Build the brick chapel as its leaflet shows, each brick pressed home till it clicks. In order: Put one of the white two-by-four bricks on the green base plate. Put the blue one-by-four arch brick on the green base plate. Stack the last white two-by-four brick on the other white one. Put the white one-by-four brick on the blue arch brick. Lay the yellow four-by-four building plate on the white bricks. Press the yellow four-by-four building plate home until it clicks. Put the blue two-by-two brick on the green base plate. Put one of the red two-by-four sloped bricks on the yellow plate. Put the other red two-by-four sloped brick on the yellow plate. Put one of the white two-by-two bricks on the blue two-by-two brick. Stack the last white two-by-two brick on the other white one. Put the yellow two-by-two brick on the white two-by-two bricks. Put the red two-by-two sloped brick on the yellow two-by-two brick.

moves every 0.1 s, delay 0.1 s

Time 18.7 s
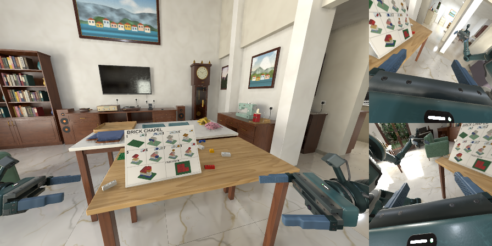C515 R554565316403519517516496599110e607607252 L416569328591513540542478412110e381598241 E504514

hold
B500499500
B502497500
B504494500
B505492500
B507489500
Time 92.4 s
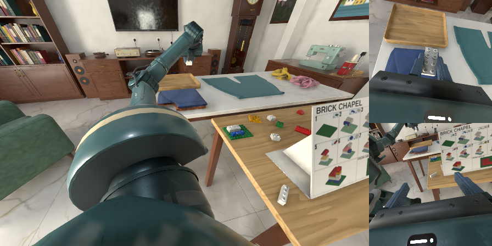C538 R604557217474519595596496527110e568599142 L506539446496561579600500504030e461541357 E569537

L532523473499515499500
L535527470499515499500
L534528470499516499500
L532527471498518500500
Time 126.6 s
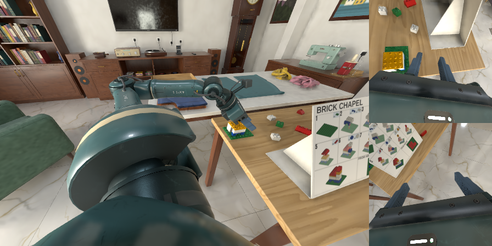C538 R635539207547564561579500439110e586563132 L565574345577564496494501400039e448545352 E569537

hold
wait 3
B500499501
B501497502
B501496503
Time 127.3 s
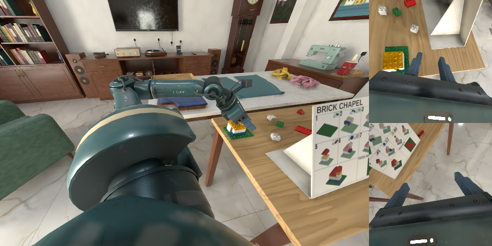C538 R635539207548564560578500438110e587563132 L565574345577564496494500400039e448545352 E569537

B501495505
B501494506
B502493507
B502492507
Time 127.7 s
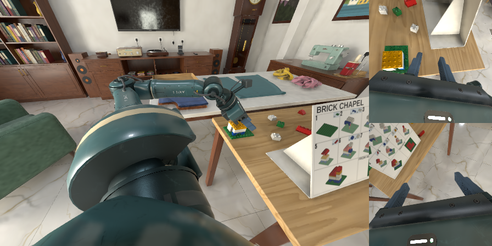C538 R635539207548564560578500438110e587563132 L565574345577564496494500400039e448545352 E569537

B503490509
B503489510
B503488511
B503487512
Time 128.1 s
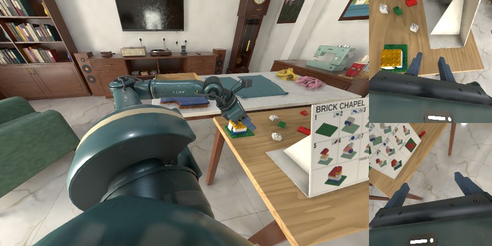C538 R635539207548564560578500438110e587563132 L565574345577564496494501400039e448545351 E569537

B504486513
B504485514
B504483515
B504482516
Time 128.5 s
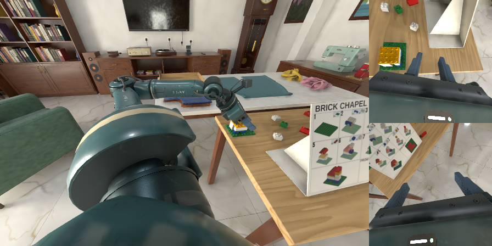C538 R635539207548564560578500438110e588563132 L565574345577564496494500400039e448545351 E569537

B505481517
B506480518
B506480519
B506479520
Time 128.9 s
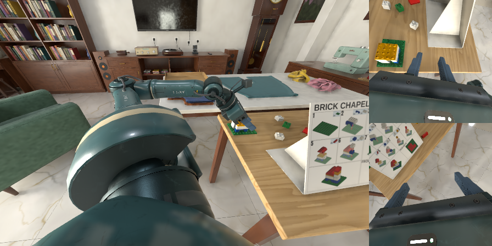C538 R635539207548564560578500438110e588563132 L565574345577564496494500400039e448545351 E569537

B506477521
B506476522
B506475523
R499500500 B507474524
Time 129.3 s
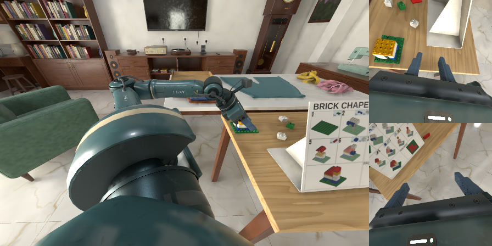C538 R635539207548564560578500438110e588563132 L565574345577564496494501400039e448545351 E569537

B507473525
B507472525
B508471526
B508471527
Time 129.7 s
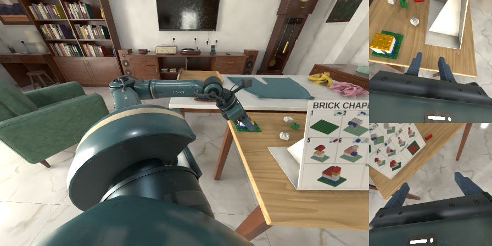C538 R635539206548564560578500438110e589563131 L565574345577564496494500400039e448545350 E569537

B508470528
R500500500 B508469528
B509468529
B509468530
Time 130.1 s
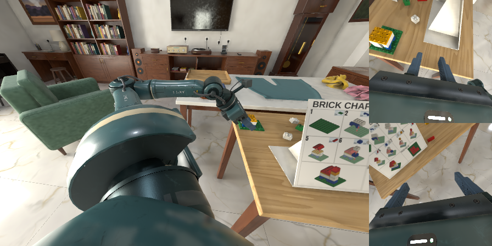C538 R635539206548564560578500438110e589563132 L565574345577564496494501400039e448545350 E569537

B509467531
B509466531
B510466531
B510466532
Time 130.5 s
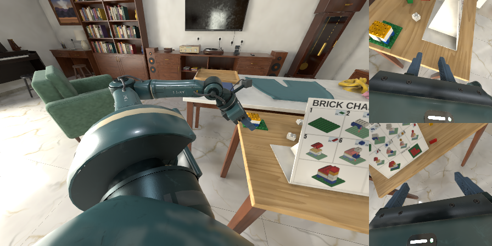C538 R635539206548564560578500438110e589563132 L565574345577564496494501400039e448545350 E569537

B510465533
B510464533
B510463534
B510462535
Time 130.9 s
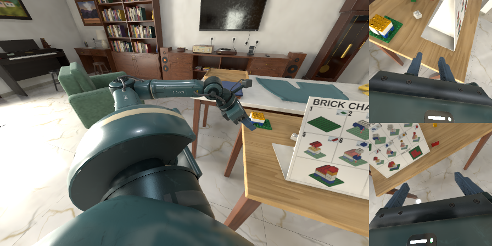C538 R635539206548564560578500438110e589563131 L565574345577564496494501400039e448545350 E569537

B510462535
B511462535
B511462535
B511462535
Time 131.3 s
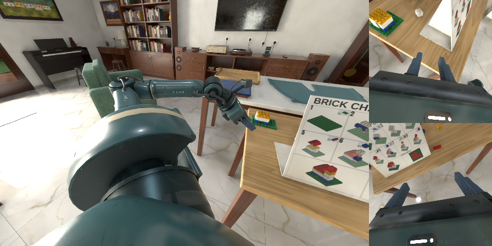C538 R635539206548564560578500438110e589563131 L565574345577564496494501400039e448545350 E569537

B511461536
B511460537
B511460537
B511460536
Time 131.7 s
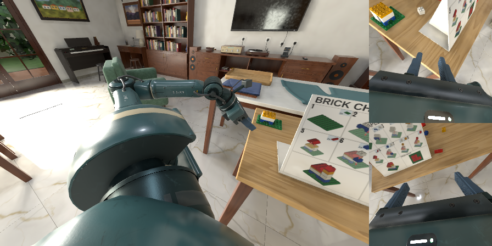C538 R635539206548564560578500438110e589563131 L565574345577564496494501400039e448545350 E569537

B511461536
B511460537
B511460537
B511460537
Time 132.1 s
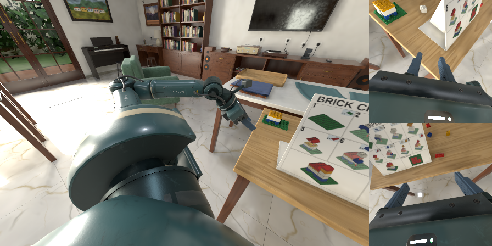C538 R635539206548564560578500438110e589563131 L565574345577564496494500400039e448545350 E569537

B512459538
B512460537
B511459538
B511460537
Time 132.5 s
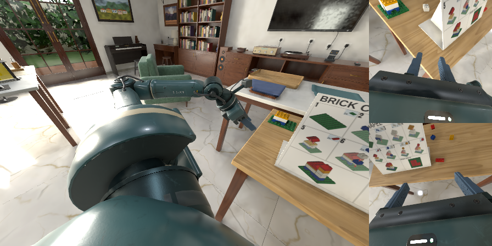C538 R635539206548564560578500438110e589563131 L565574345577564496494501400039e447545350 E569537

B511460537
B511460536
B511460536
B511461536
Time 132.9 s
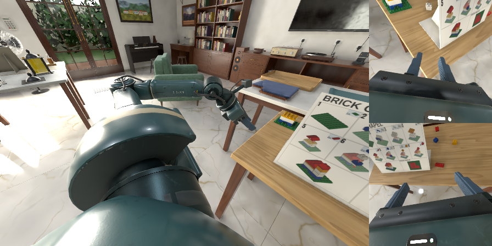C538 R635539206548564560578500438110e589563131 L565574345577564496494501400039e448545350 E569537

B511461536
B511461536
B511461536
B511462536
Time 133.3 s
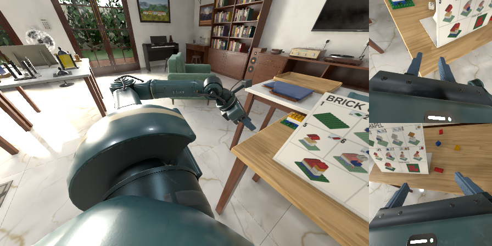C538 R635539206548564560578500438110e589563131 L565574345577564496494501400039e448545350 E569537

B511462535
B510462535
B510463534
B510464533
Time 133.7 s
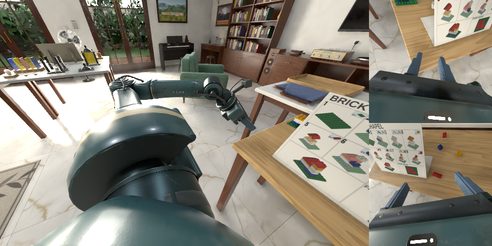C538 R635539206548564560578500438110e589563132 L565574345577564496494501400039e448545350 E569537

B510464533
B510465533
B510466532
B509466531
